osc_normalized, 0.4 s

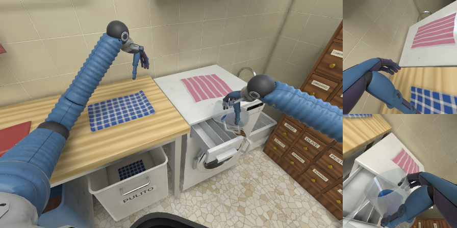R 721 -45 80, 3 -4 -100, 86 50 0, 96, tips 16 -13 142, 23 98 142, 6 99 142, -11 99 137. L 765 452 206, 0 0 -100, -100 0 0, 116, tips 15 27 139, 23 -111 142, 6 -111 142, -11 -111 137. Camera 91 31 580, 71 26 -66, 34 -94 -1

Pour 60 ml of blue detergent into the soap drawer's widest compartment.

[-0.082, -0.020, -0.072, -0.156, -0.093, 0.012, -0.40, 0.000, 0.000, 0.000, 0.000, 0.000, 0.000, 0.000, 0.000, 0.000, 0.000, 0.000, 0.000, 0.000, 0.000, 0.000, 0.000, 0.000, 0.000, -1.00, 0.000, 0.000, 0.000, 0.000, 0.000, 0.000, 0.000, 0.000, 0.000, 0.000, 0.000, 0.000]
